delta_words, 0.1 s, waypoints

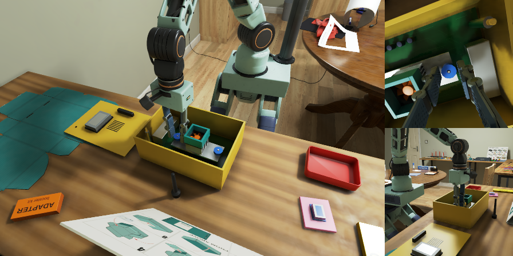R -65 485 464, 0 100 0, -87 0 50, 32. Base. Camera 545, -3 71 71, 100 4 0

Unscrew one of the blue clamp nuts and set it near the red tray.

R up 2 cw 27 B500500500
